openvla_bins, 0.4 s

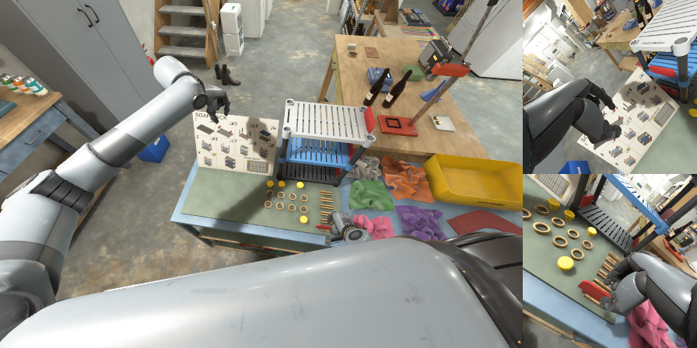R 300 223 762, -1 52 86, 14 -85 51, 23, tips 17 27 123, 25 67 125, 6 66 125, -13 40 67. L -150 -213 647, 0 50 86, -46 77 -45, 19, tips 17 -22 124, 26 -71 125, 6 -44 75, -13 -40 66. Base. Head -10 59. Camera 857, 0 -52 -86

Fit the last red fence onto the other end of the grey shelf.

130 135 142 128 130 129 17 128 132 128 128 124 128 128 123 128 128 128 128 128 128 128 128 128 128 52 128 128 128 128 128 128 128 128 128 128 128 128 128 128 128 128 128
